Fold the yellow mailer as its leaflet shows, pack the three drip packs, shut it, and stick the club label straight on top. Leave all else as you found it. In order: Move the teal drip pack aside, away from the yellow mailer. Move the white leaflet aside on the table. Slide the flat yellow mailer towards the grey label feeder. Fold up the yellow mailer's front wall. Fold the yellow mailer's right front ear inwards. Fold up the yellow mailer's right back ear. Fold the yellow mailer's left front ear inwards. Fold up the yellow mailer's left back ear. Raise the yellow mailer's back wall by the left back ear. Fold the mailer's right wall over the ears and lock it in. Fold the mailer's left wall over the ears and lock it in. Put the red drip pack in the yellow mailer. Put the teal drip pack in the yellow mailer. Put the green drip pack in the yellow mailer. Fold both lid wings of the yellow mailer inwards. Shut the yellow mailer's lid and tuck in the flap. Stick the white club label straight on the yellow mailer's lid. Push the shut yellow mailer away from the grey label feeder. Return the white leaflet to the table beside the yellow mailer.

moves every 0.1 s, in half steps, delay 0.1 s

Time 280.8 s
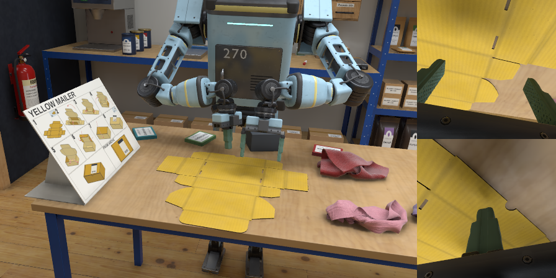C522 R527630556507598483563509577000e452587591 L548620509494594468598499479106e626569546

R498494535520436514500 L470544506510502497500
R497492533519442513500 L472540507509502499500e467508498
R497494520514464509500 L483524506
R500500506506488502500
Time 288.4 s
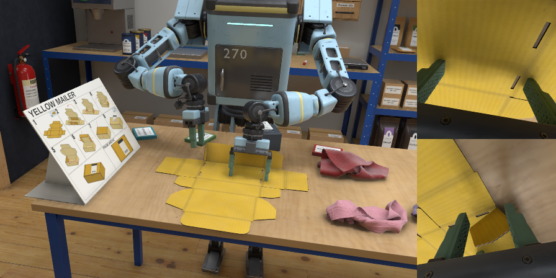C522 R495625543506599485556509582034e429572596 L542637511495596473598500479106e618574548

R459510425513584498466e525504471
R459510421513586498500
R459508421511584498500
R459508425511582498500
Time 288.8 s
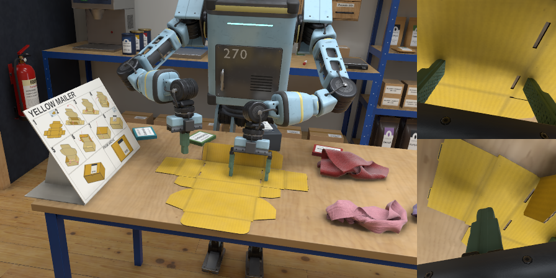C522 R487627529501600492592502540000e434573591 L542637511495596473598500479106e618574548

R458508423511584498500
R462508429511578498500
R478506456507550498500
hold
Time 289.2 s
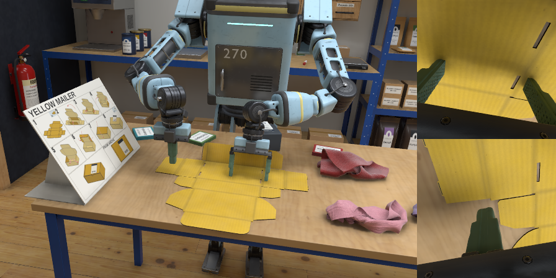C522 R479628513501600501598500481000e444573582 L542637511495596474598500479106e618574548

R499502497
hold
R499508496
R497536484500498500500
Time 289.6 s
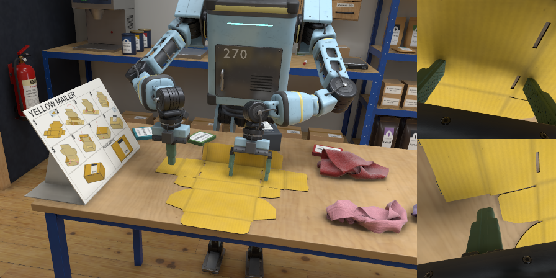C522 R479629513500600500598500480000e445573582 L542637511495596473598500479106e618574548

R500564472500496500500
R504564478
R506546489
R515522495
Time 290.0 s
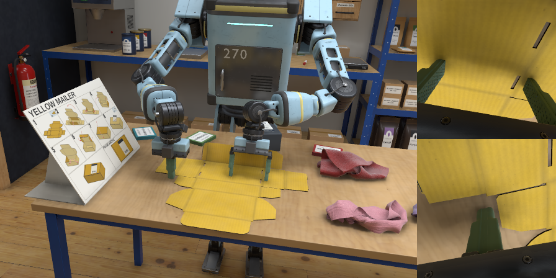C522 R479640509500600501598500482000e451575579 L542637511495596473598500479106e618574548

R525512494
R527510495
R521506495
R513502498
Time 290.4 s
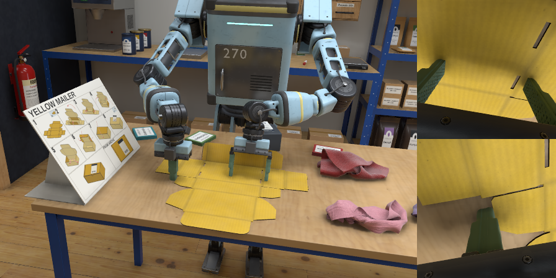C522 R481640508498600501598502481000e452575578 L542637511495596473598500479106e618574548

R511498498
R511492498
R511484498
R514476497496500488500
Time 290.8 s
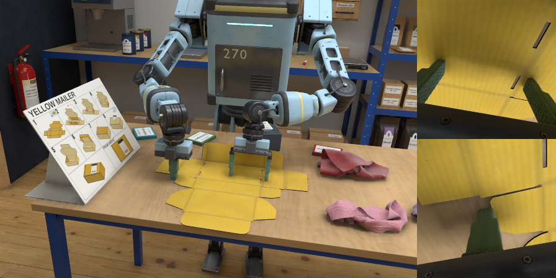C522 R481639508499600501598501481000e452575578 L542637511495596474598500479106e618574548

R517472495496500477500e477494511
R521472495495498468500
R527472495492498463500
R534474493493498468500
